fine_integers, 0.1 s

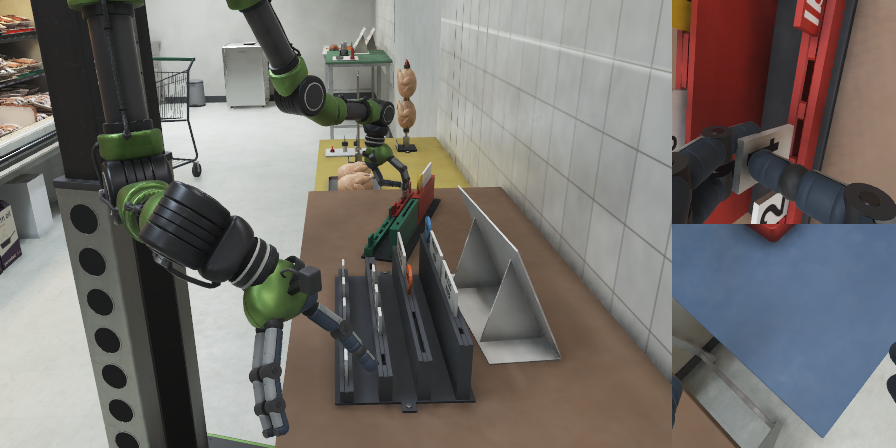R 493 -501 214, 51 -27 -81, -46 -89 0, 126, tips 0 -75 146, 12 74 147, -12 74 147. L 357 665 68, 55 -12 -82, -83 -2 -56, 0, tips 0 -11 134, 12 -23 149, -12 -23 149. Base. Camera 666 -1011 622, -27 89 -37, 96 28 -2
49280,-50076,21390,27757,-6795,8865,12610,0,-7485,14559,1151,7363,14674,-1152,7363,14674,35747,66485,6773,-19063,19442,-7032,0,0,-1128,13389,1151,-2321,14947,-1152,-2343,14931,0,0,0

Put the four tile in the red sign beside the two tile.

49271,-50112,21384,27768,-6800,8859,12610,0,-7483,14560,1151,7360,14675,-1152,7360,14675,35745,66289,6780,-19063,19438,-7032,0,0,-1549,13137,1152,-1595,14793,-1152,-1651,14784,-5,-9,-2
